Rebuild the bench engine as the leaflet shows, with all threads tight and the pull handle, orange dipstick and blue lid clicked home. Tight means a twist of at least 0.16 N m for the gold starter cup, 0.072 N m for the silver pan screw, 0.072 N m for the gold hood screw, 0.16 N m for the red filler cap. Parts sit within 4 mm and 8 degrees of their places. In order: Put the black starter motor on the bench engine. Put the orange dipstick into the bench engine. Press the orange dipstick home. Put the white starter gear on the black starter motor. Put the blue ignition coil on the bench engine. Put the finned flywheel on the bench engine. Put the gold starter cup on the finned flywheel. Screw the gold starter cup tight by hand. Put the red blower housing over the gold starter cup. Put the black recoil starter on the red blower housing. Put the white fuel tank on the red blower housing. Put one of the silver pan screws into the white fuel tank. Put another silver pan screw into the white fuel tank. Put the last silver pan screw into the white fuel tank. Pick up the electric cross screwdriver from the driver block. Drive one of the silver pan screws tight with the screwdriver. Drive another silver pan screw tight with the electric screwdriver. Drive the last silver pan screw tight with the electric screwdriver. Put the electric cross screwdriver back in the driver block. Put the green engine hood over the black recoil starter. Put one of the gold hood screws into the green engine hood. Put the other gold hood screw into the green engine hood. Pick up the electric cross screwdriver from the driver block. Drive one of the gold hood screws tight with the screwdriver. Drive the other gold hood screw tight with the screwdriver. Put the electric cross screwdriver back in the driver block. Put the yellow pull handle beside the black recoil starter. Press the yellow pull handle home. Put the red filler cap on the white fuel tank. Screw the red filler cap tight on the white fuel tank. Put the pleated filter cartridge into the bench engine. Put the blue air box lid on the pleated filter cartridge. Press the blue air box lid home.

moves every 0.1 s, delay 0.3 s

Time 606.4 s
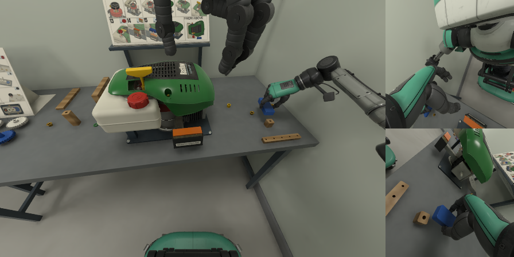C549 R584593366496597523400495506023t515520624i515569626m507545563r490543556l478542551e601549273 L500512291500600500417500555066t515494625i524413626m507413626r490459566l479461560e413503283 E500535

hold
hold
hold
hold
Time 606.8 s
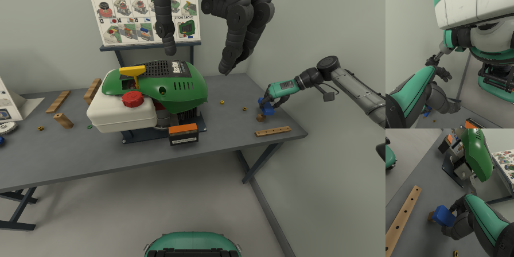C549 R584593366496597523400495506023t515520624i515569626m507545563r490543556l478542551e601549276 L500512291500600500417500555066t515494625i524413626m507413626r490459566l479461560e413503282 E500535

hold
hold
hold
hold
